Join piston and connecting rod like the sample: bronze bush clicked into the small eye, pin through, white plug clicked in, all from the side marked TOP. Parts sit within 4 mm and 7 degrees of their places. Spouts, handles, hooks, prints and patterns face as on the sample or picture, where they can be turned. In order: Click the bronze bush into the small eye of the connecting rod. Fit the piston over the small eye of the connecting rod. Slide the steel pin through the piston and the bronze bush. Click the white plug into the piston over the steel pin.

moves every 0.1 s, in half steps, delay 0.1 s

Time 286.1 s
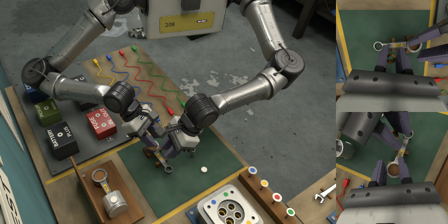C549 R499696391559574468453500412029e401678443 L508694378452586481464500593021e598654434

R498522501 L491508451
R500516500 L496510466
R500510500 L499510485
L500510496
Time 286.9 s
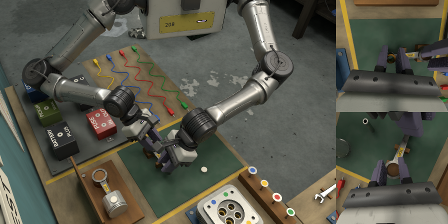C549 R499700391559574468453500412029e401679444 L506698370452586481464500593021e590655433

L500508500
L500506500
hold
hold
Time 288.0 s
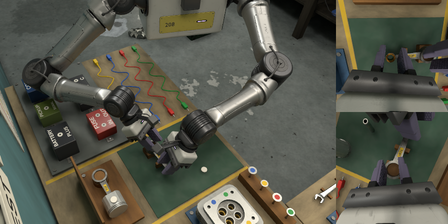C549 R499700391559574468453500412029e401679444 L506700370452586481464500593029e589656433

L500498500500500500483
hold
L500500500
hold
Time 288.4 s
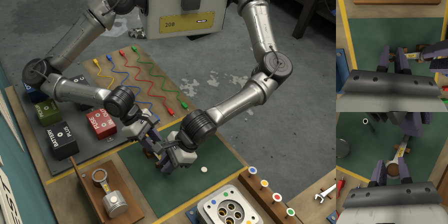C549 R499700391559574468453500412029e401679444 L506699370452586481464500593012e589656433

R500502500 L500502500
R500508500 L497506499
R501512502 L497510499
R499518503 L499514503
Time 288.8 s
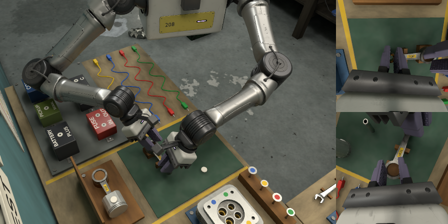C549 R499700391559574468453500412028e401679444 L506700369452586481464500593012e589656433

R499520503 L502518504
L502524504
L503528505
hold
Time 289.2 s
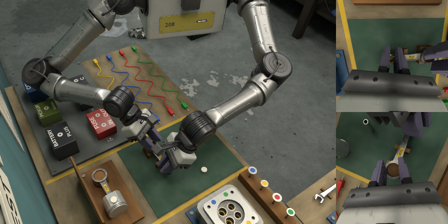C549 R499700391560573468453500412028e401679445 L506700369452585481464501593012e589657433

hold
L501512502
R499516503 L501500502500500500540
R497492504502502504500 L503484505499504503540
R489464505504504504500 L506472513498508505540
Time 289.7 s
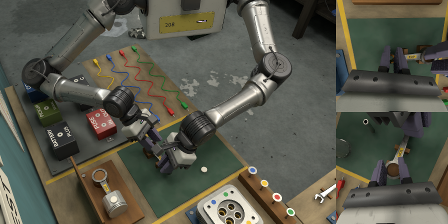C549 R499700391560573468453500412028e401679445 L506700369452586481464500593012e589657433

R469442513507512510500 L515474530496518511540
R445440523512520519500 L525482546495528516540
R432446534515524521500 L534492559496534518540
R434452538515524521500 L536496567496534520540
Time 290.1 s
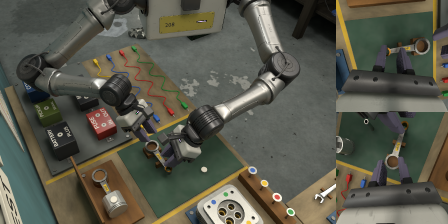C549 R492691394551579468446501416029e397673444 L509695375444581486476501597030e598658435

R442462531514520520500 L538496571499534521536
R459474521511516517500 L539498572501536520500
R478486509 L541498573501536520500
L543498572504536521500
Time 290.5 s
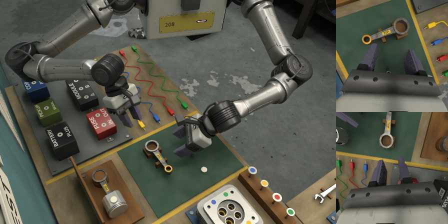C549 R481682400535588469434500425029e392664445 L517695389431573500501501600066e612665441

L542498575504536521500
L541498573505536520500
L540498570507534519500
L537500564507534519500
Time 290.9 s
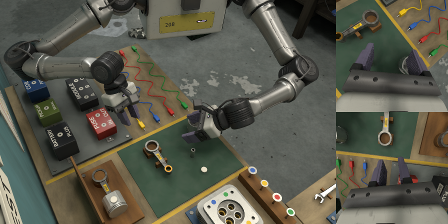C549 R480682400534589469433500426029e391663445 L526694405424562520525501597075e622672449

R500500500 L531500554508532516500
L523500542507526514500
L513498522504516509500
hold
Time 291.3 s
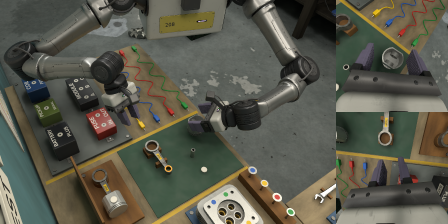C549 R480682400534589469433500426029e392663445 L532694416424551539546500589075e626677455

L500500500
hold
hold
hold
L500516500
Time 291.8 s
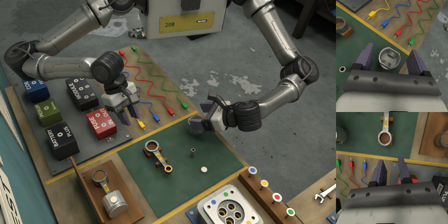C549 R480682400534589469433500426029e392663445 L533693417424550542548500588075e626677455

L500532500
L500544500502502499500
L502548499502504499500
L502542499500504500500
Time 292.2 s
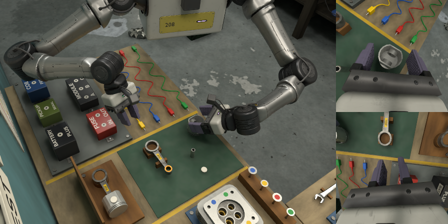C549 R480682400534589469433500426029e392663445 L533699417424550542549500587075e625679456

L502534499
L500520500
hold
hold
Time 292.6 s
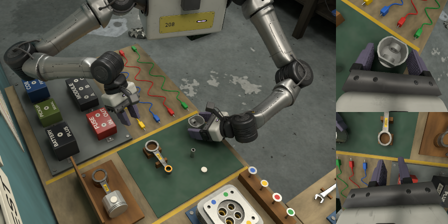C549 R480682400534589469433500426029e392663445 L533706417425550544550500586075e623682457

hold
L500500500500500500460
L500500500500500500460
L500500500500500500460
hold
L500500500500500500460
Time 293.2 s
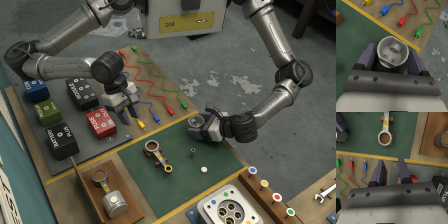C549 R480682400534589469433500426029e392663445 L533706417425550544550500586066e623682457

L500500500500500500460
L500500500500500500490
L500500500500500500490
L500500500500500500490
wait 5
L501482497499500498500
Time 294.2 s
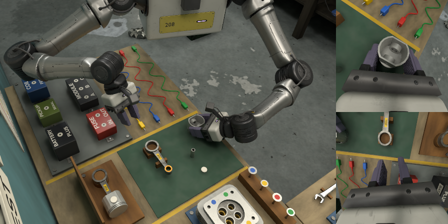C549 R480682400534589469433500426029e392663445 L533706417425550543550500586056e623682457

L499462494496502496500
L496456484487502487500
L495462476479504477500
L493468468476504474500
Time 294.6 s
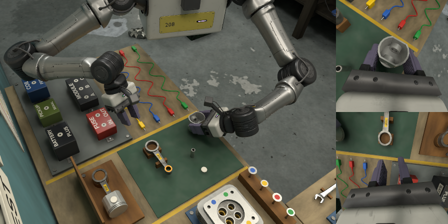C549 R480682400534589469433500426029e392663445 L533700415429558541551502586056e624678454

L491476464473504473500
L491482460471504474500
L490486458472504476500
L489490456472504476500
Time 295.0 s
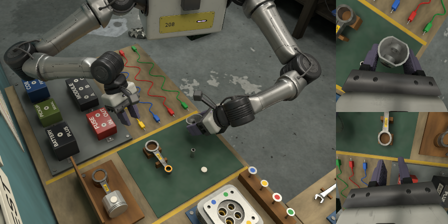C549 R480682400534589469433500426029e392663445 L531695407443577530555508583056e621667446

L489492456472504476500
L488492454470504477500
L487494453469502478500
L487498453469502478500
